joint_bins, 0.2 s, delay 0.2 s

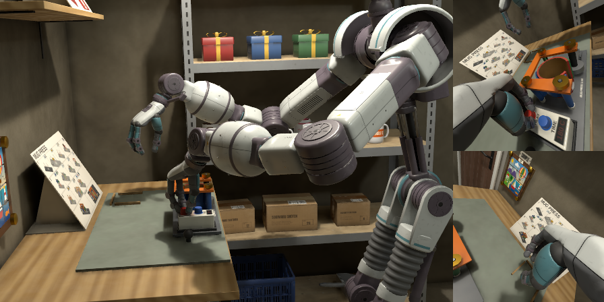R joints 51 30 -17 89 45 -82 -9, 797 -287 218, 0 0 -100, 90 43 0, 34, tips 21 31 153, 34 85 155, 9 85 155. L joints 68 40 -76 102 51 -51 20, 672 34 93, 2 0 -100, -72 70 -1, 12, tips 21 -38 153, 34 -69 154, 9 -72 154. Torso joints 547. Base. Camera 656 1652 623, -7 -97 -22, -100 8 -3

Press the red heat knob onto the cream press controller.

127 128 128 129 128 128 128 72 128 128 128 128 128 128 128 128 128 129 129 129 131 129 125 129 0 128 128 128 128 128 128 128 128 128 128 128 128 128
